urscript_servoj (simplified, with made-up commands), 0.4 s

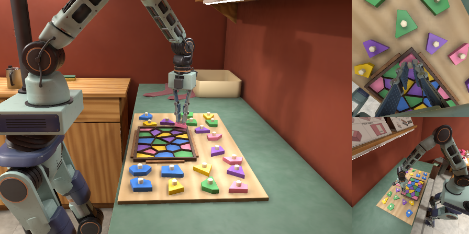R joints -1 38 23 106 -22 41 -29, 483 161 74, 0 0 -100, 91 -40 1, 14. Torso joints 417. Base. Camera 386 -1007 477, 6 94 -32, 100 -6 2
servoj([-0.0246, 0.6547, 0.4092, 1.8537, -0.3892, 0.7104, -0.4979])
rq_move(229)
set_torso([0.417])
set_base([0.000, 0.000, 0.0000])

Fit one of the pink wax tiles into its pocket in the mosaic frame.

servoj([-0.0313, 0.6849, 0.3948, 1.8607, -0.4036, 0.6716, -0.4898])
rq_move(238)
set_base([0.000, 0.000, 0.0002])
